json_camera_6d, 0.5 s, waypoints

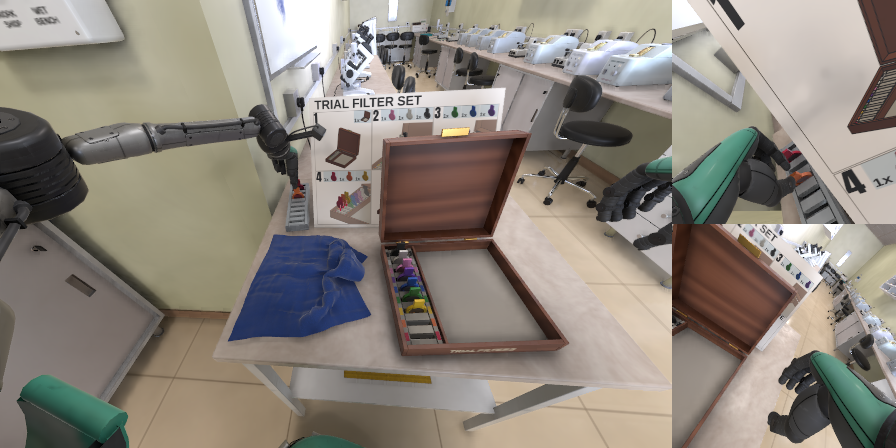R 418 4 321, 6 73 68, 4 -68 73, 40, tips 15 19 124, 21 74 125, 4 74 125, -12 75 122, -28 77 109. L -121 -123 659, 5 74 67, 8 66 -74, 1, tips 15 -35 124, 16 -59 126, 6 -43 74, -10 -40 66, -21 -39 60. Base. Head 17 31. Camera 425, -6 -74 -67
{"right": {"position": [0.418, 0.004, 0.321], "rotation": [-0.997, 0.017, 0.069, 0.039, -0.684, 0.729], "gripper": 0.040, "thumb": [0.015, 0.019, 0.124], "index": [0.021, 0.074, 0.125], "middle": [0.004, 0.074, 0.125], "ring": [-0.012, 0.075, 0.122], "little": [-0.028, 0.077, 0.109]}, "left": {"position": [-0.121, -0.123, 0.659], "rotation": [0.996, -0.091, 0.025, 0.079, 0.665, -0.743], "gripper": 0.001, "thumb": [0.015, -0.035, 0.124], "index": [0.016, -0.059, 0.126], "middle": [0.006, -0.043, 0.074], "ring": [-0.010, -0.040, 0.066], "little": [-0.021, -0.039, 0.060]}, "base": [0.000, 0.000, 0.000], "head": [0.294, 0.534]}

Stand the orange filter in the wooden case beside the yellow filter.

{"right": {"position": [0.418, 0.004, 0.322], "rotation": [-0.997, 0.017, 0.069, 0.039, -0.684, 0.729], "gripper": 0.041, "thumb": [0.015, 0.019, 0.124], "index": [0.021, 0.074, 0.125], "middle": [0.004, 0.075, 0.125], "ring": [-0.012, 0.075, 0.122], "little": [-0.028, 0.077, 0.109]}, "left": {"position": [-0.118, -0.111, 0.670], "rotation": [0.996, -0.091, 0.025, 0.079, 0.665, -0.743], "gripper": 0.001, "thumb": [0.015, -0.035, 0.124], "index": [0.016, -0.059, 0.126], "middle": [0.006, -0.043, 0.074], "ring": [-0.010, -0.040, 0.065], "little": [-0.021, -0.039, 0.060]}, "base": [0.000, 0.000, 0.000], "head": [0.292, 0.535]}
